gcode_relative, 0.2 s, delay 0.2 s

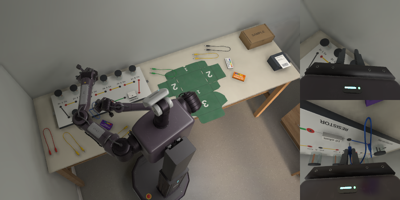R 582 157 946, 62 17 -77, -26 97 0, 11. L 775 152 1093, 73 24 -64, 31 -95 0, 27. Base. Camera -300 334 2612, 37 -27 -89, -60 -80 0

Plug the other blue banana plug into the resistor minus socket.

T1 G91 G1 X0.2 Y0.1 Z-2.2 A0.0 B0.0 C0.0 S0.0
